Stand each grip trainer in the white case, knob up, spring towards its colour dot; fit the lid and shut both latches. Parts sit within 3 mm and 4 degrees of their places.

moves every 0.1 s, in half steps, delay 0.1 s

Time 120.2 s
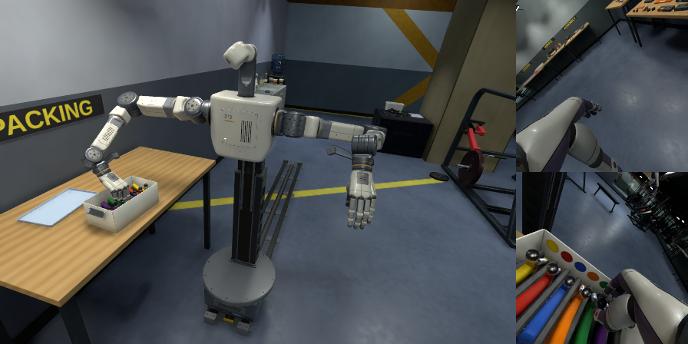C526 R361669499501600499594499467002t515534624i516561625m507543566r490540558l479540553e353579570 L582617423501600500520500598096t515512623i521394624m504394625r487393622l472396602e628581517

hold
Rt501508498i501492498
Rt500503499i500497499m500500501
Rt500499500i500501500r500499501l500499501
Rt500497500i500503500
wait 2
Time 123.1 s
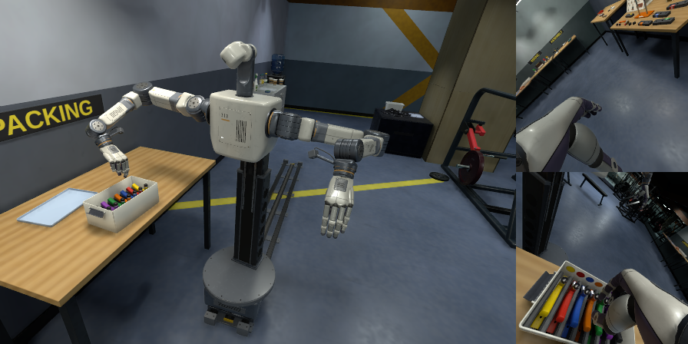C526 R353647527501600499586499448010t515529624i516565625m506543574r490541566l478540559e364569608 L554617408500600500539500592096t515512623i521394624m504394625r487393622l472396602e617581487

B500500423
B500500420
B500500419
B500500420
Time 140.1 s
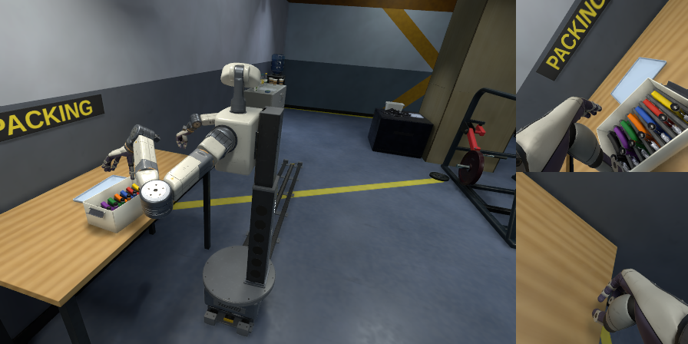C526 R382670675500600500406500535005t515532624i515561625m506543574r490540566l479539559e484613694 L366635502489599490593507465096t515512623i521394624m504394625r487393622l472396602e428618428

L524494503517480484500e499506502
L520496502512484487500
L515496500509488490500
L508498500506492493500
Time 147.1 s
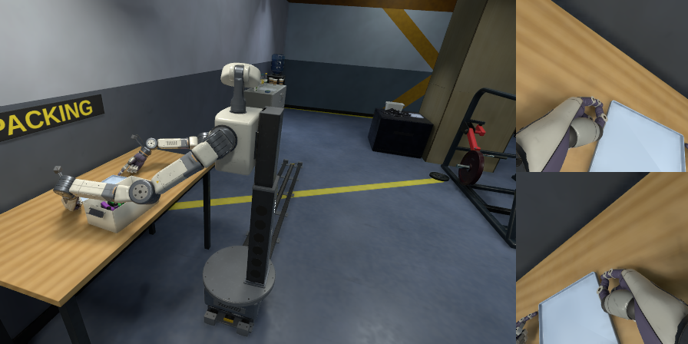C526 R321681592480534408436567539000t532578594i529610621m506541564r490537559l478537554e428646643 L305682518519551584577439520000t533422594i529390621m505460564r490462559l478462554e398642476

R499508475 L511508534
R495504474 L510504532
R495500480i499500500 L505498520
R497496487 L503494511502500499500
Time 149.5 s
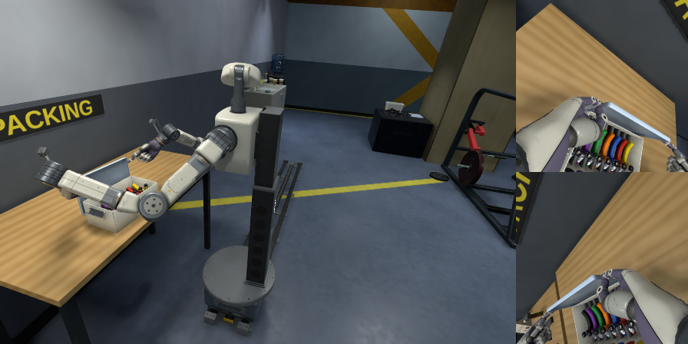C526 R362638546465517408438570537000t532578594i530611621m506541564r490537559l478537554e434654640 L339638480529534589575434501000t533422594i529389621m505460564r490462559l478462554e421637441

R576522465493494504500i499491503e537536496 L579522478509506496500
R586526460491494504500e546542490 L588526475509506496500i500511504
R593530457491494504500e553546488 L595532470509506498500
R598534455491494504500e566554479 L600534470509506498500
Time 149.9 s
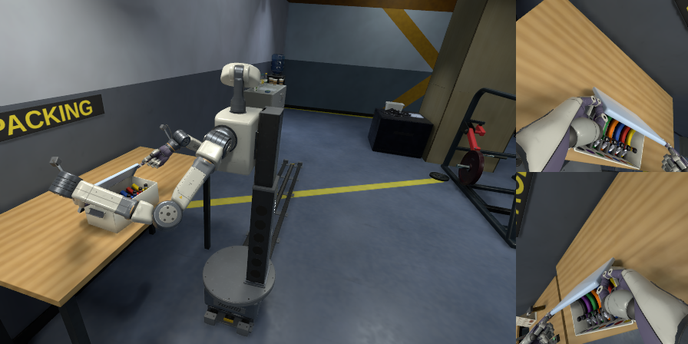C526 R377643541464514408437570534000t532578594i530611621m506541564r490537559l478537554e443661639 L354643475529530591574433499000t533422594i530389621m505460564r490462559l478462554e436642435

R586530460e573558468 L588532475509506496500
R568524465493494502500i498490503e567548469 L567526481
R540514476494494500500 L541516493
Ri498490502 L520508502
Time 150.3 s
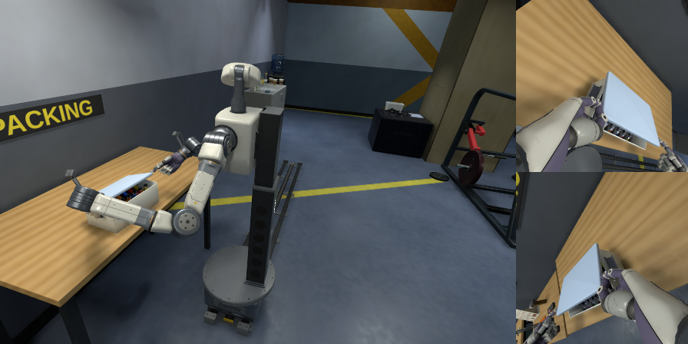C526 R391648536464511407436570533000t532578594i529610621m506541564r490537559l478537554e455670634 L367648470530527591573432497000t533422594i529389621m505460564r490462559l478462554e449646434

R503502488i498489502
hold
Ri498490503
R505502489i498491503 L506502508i500512503
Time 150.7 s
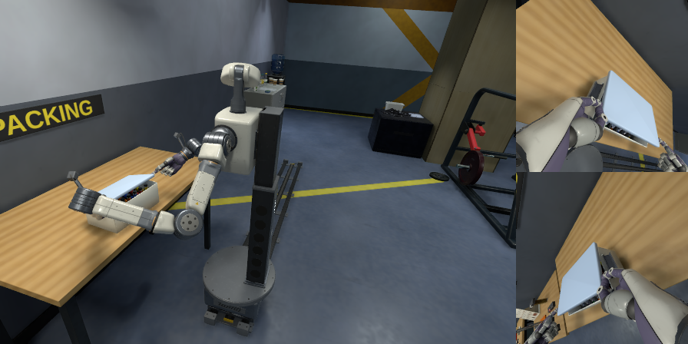C526 R391648536464511407437570532000t532578594i529609621m506541564r490537559l478537554e455671634 L368648469530528591573432497000t533422594i529389621m505460564r490462559l478462554e449646434

R516508486 L513512504
R526514482 L518518501
R526516482 L520518502i500511503
R519512484i499490504 L518514503
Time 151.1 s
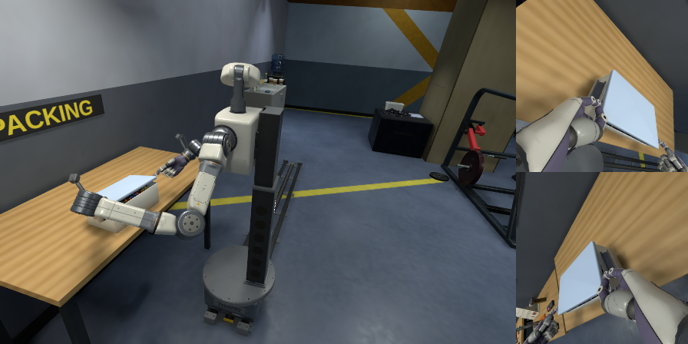C526 R394651535464511407437570532000t532578594i528609621m506541564r490537559l478537554e458672633 L370651468530527591573432497000t533422594i529391621m505460564r490462559l478462554e451648435

R512516487 L515516504
R510518488i499488504 L513520504
R510522488 L511522505i500510503
R507520490e510502509 L509522505
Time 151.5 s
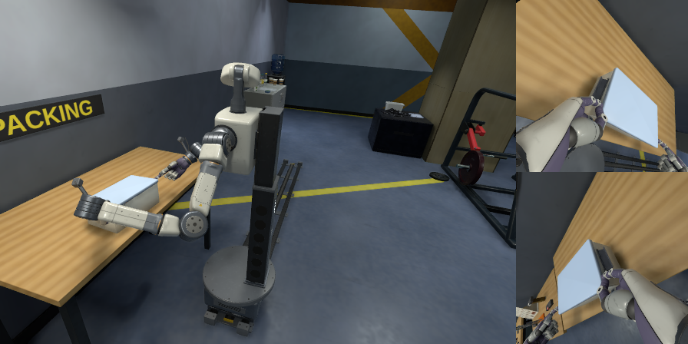C526 R396654534465510407437570532000t532578594i529610621m506541564r490537559l478537554e461673633 L371654468530527591573432497000t533422594i529391621m505460564r490462559l478462554e453649435

R502518492e505500512 L504520507i499510503
R501514498e504498516 L499516504
R503508511e508494525 L494508492
R505502518e508492529 L490504483i500509503
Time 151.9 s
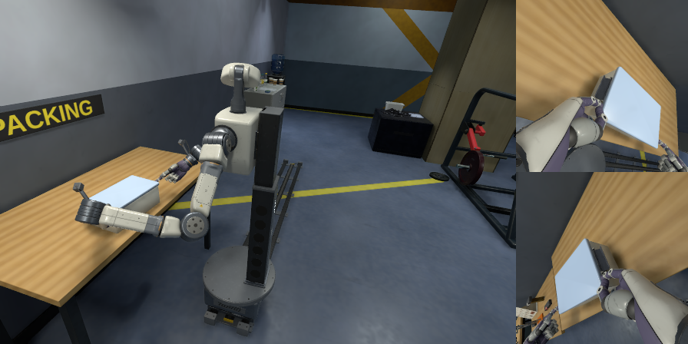C526 R396657535465510407436570531000t532578594i529605623m506541564r490537559l478537554e463673636 L371657467531527591573432496000t533422594i529395623m505460564r490462559l478462554e453650436

R504500516e506494524 L494500486
Ri500505499 Li500496499
Ri501510497 Li500491497
Ri501509497 Li500491497
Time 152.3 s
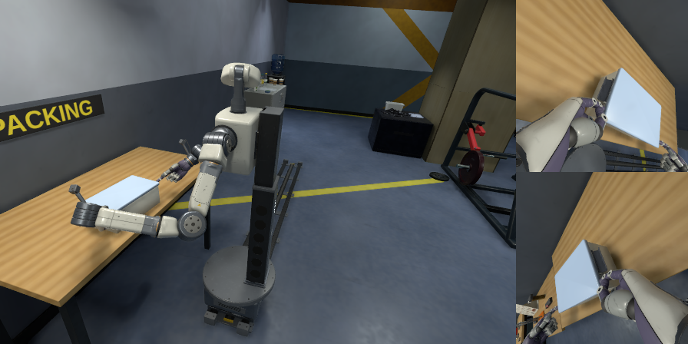C526 R397657537467509406436571530000t532578594i528605623m506541564r490537559l478537554e464673639 L370657465532526591573432494000t533422594i528395623m505460564r490462559l478462554e452649435

Ri501505498
R499504510506496510500 L493504494502502509500
R494512523513490522500 L483510487504506522500
R491518533517486530500 L476516483505510533500
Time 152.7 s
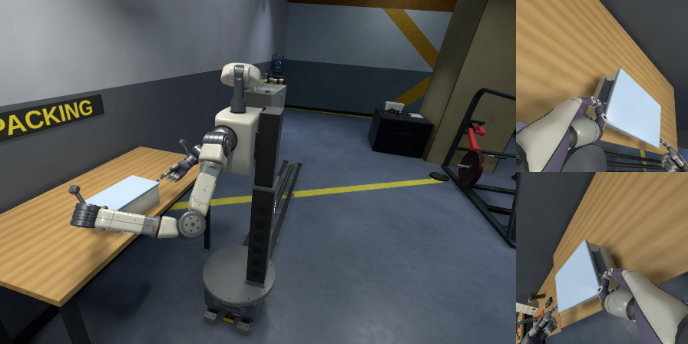C526 R397657538468510406432567530000t532578594i529609621m506541564r490537559l478537554e464672640 L370658464532527591575434493000t533422594i529391621m505460564r490462559l478462554e451649436

R488520534518484532500 L473518484505510535500
R490520530518484532500e502468561 L475520485505510535500
R490522528518484532500e501468554 L477522487505510535500
R488524528518484532500 L478524488505510535500
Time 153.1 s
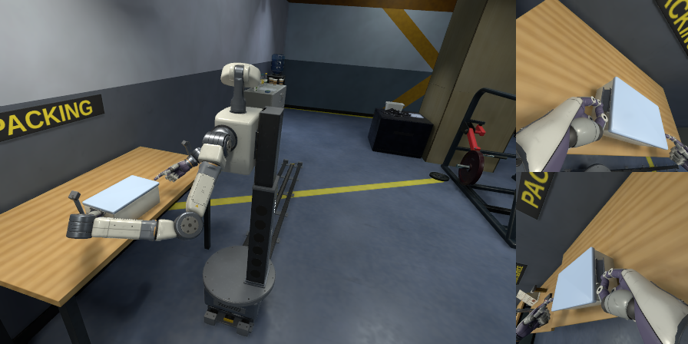C526 R395662545476516404415545529000t532578594i529609621m506541564r490537559l478537554e465666654 L364662461532531589588456484000t533422594i529390621m505460564r490462559l478462554e447652439

R489526526518482532500 L480524490505510535500
R487524523518482532500 L482524491505510535500
R488526520518484532500 L481526493505510535500
R489526518518484532500 L483528495505510533500
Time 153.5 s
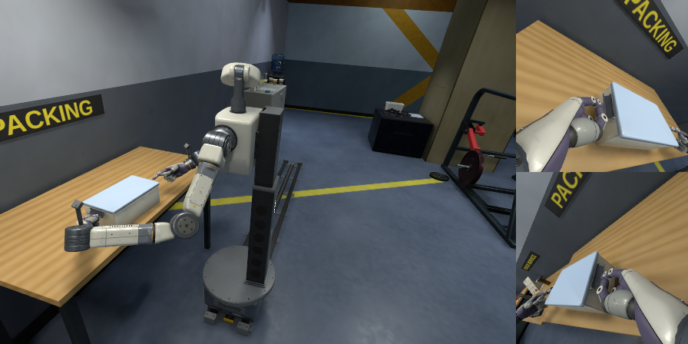C526 R393667549482522404406525523000t532578594i529609621m506541564r490537559l478537554e466662659 L361666459530535589594476477000t533422594i529390621m505460564r490462559l478462554e444654442

R487528517518484532500 L484530498507510535500
R486528515518484532500 L486528498507510535500
R486532513518484532500 L487530501505512535500
R487532509520484533500 L489530501505512535500
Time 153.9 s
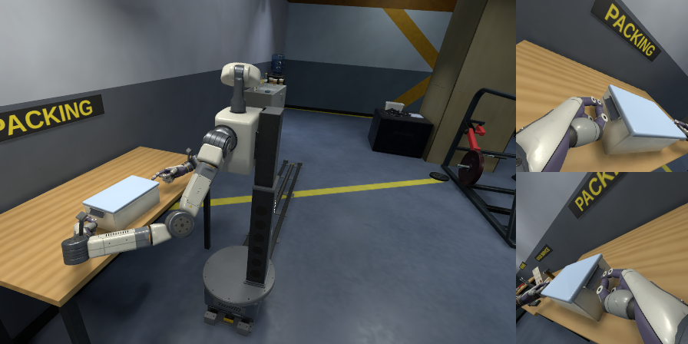C526 R390673552487532406401498513000t532578594i529609621m506541564r490537559l478537554e466659663 L357673459528539588595502469000t533422594i529390621m505460564r490462559l478462554e437656447

R488530507520484533500 L489532503505510535500
R486530504518484532500 L490534506505510535500
R485530502516484531500 L492534508505510533500
R484532491512488524500 L500534516504508524500
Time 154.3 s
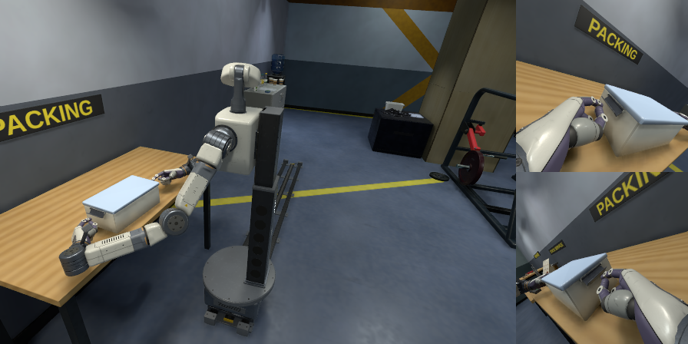C526 R388680553489540409403476500000t532578594i529609621m506541564r490537559l478537554e465659663 L355679460525542587590524463000t533422594i529390621m505460564r490462559l478462554e431655450

R486534477507494512500 L507534527501504513500
R487524465 L513524535
R487508463 L515508537
R490492470496502499500 L511492528505498497500
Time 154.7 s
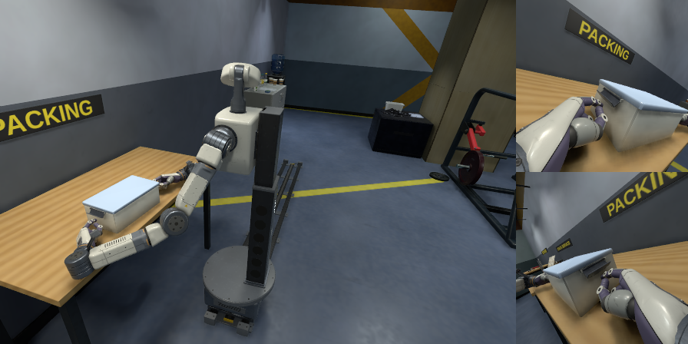C526 R385684548490542410405470497000t532578594i529609621m506541564r490537559l478537554e463663657 L357684466524543587587529461000t533422594i529390621m505460564r490462559l478462554e433659454

R496486484488502499500 L506486514512498495500
R502486499482502497500 L502484501515498490500
R506486508480502497500 L498486491518498488500
R509484513482502499500i502502499 L496484484517498492500i503498500
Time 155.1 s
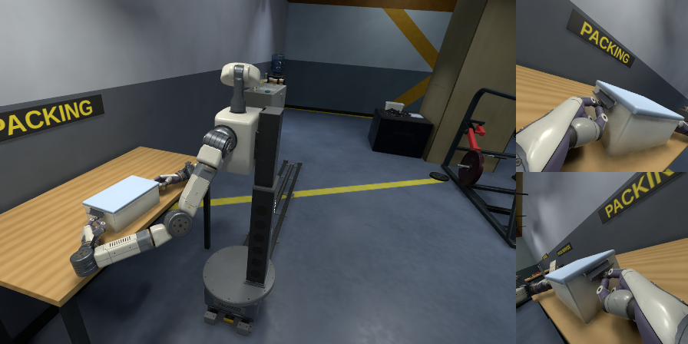C526 R385682546489536407404472500000t532578594i527608622m506541564r490537559l478537554e465666654 L358682467525535590589528465000t533422594i526392622m505460564r490462559l478462554e435661455

R508482515485500502500 L496482486513500497500i504498499
R504478507490500506500i503504499 L498478493510502501500i504498499
R500472500492500506500i503503499 L500472500510502503500i503498499
R498470493495500505500 L502470507508500502500i502499499
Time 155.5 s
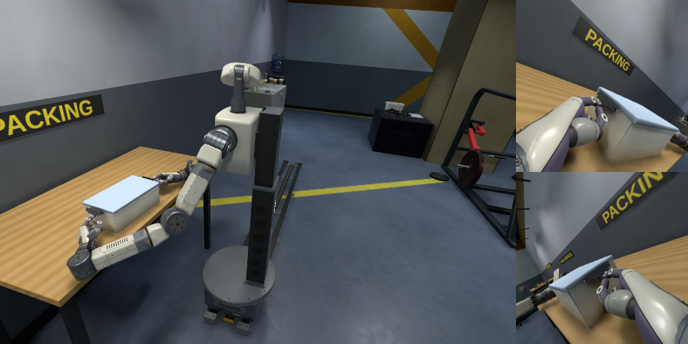C526 R386678548488527404404471504000t532578594i529610621m506541564r490537559l478537554e471668653 L357678465525527593590529467000t533422594i529390621m505460564r490462559l478462554e432659455

R495472488i502501500 L504472514
R497480482i501500500 L508480515i501500500
R502490480 L515490514
R505496476i501501499 L517496513i501500500
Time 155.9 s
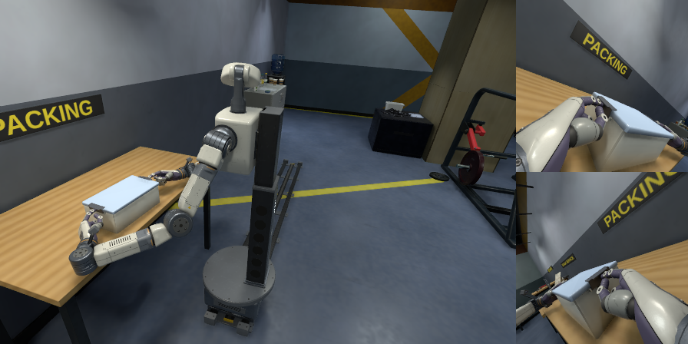C526 R385673546487525404405470505000t532578594i528611621m506541564r490537559l478537554e470668652 L358673467524525594590530469000t533422594i528389621m505460564r490462559l478462554e434661456

R508498473i502500500 L519500516
R506498477500496500500i502498501 L515500514
Ri504496501 Li504508504
R502498486i504495502 Li504511505
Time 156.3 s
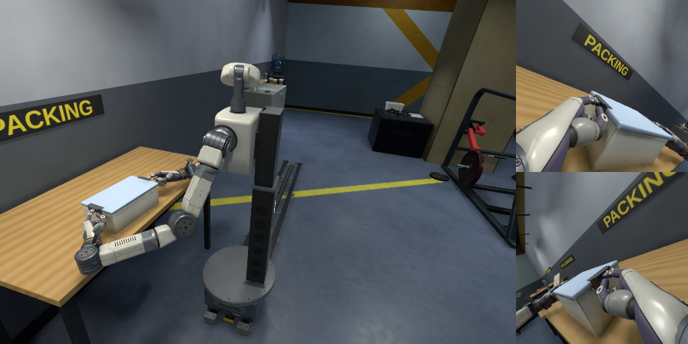C526 R386673544486524404405470507000t532578594i527615619m506541564r490537559l478537554e472670649 L360673468522523595591529472000t533422594i525381617m505460564r490462559l478462554e439664457

Ri504494502 Li504512505
Ri505494502 Li505512505
R502498484i505493503 L506502514i506511505
R502498480 L510502517i506512505
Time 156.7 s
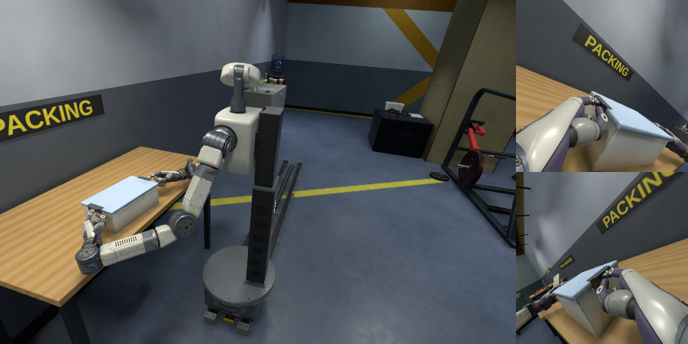C526 R385674544485523404405470508000t532578594i528614620m506541564r490537559l478537554e472671648 L360673468522523595591529472000t533422594i525382618m505460564r490462559l478462554e439664457

R503496476i505492503 L513502520i506515505
Ri504491503 Li507517506
Ri504491503 L509500519
Ri504491503 Li509519507
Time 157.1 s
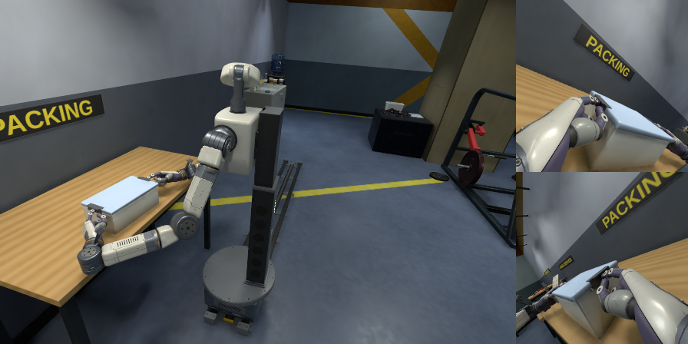C526 R385673544484523404405470509000t532578594i529612620m506541564r490537559l478537554e472671647 L360673468520523595592529474000t533422594i525381617m505460564r490462559l478462554e441665457

Ri504490503 Li508520507
Li508521507
R504498485 L506500516i508522507
R503498490 L501500513i508523507
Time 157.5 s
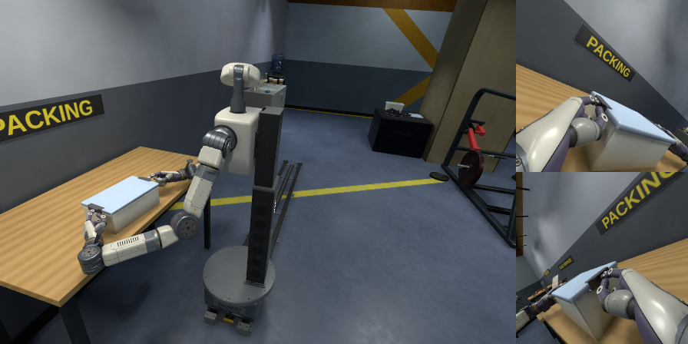C526 R385673544484523404405470509000t532578594i530609621m506541564r490537559l478537554e473671647 L360673468520522595592529474000t533422594i526382618m505460564r490462559l478462554e441665457

R499498498i502494502 L493500510i508523507
R493498502 L490500507i507523506
R493498504 L488500507i505521505
R492500508 L486500504i503517503
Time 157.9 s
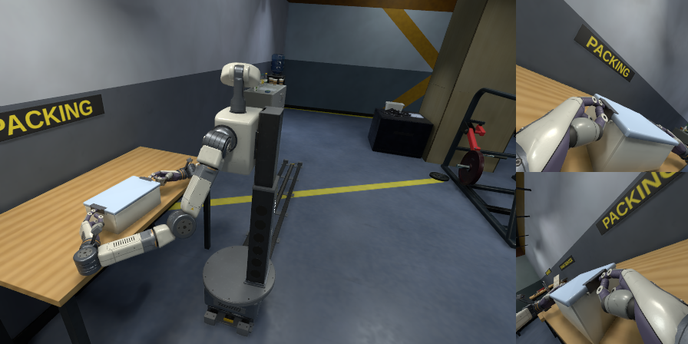C526 R384673546486523404405470507000t532578594i531602624m506541564r490537559l478537554e471670650 L357673467522523595591530472000t533422594i533401624m505460564r490462559l478462554e436663456

R496500513i501500500 L486502498i500514502
R502500521i501504499 L487502486i500502501
R512492532i498507498 L490492470i499496500
R525482538i497507498 L493478457i497488498
